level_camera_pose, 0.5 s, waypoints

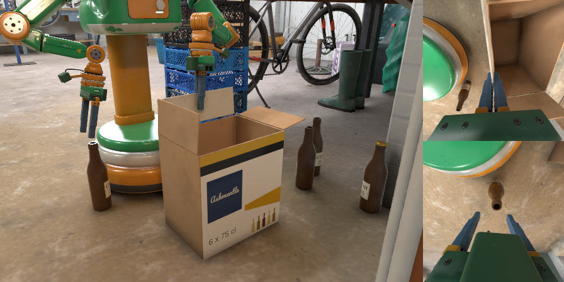R -379 306 907, -19 97 -17, 63 -1 -77, 62. L -39 229 897, -6 99 -15, 59 -9 -81, 2. Camera 573, -1 35 94, 100 2 0
R405577477481597483563499423062 L490557474494599485559491419002

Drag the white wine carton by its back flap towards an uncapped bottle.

R407588476 L490557474494599485559491419055
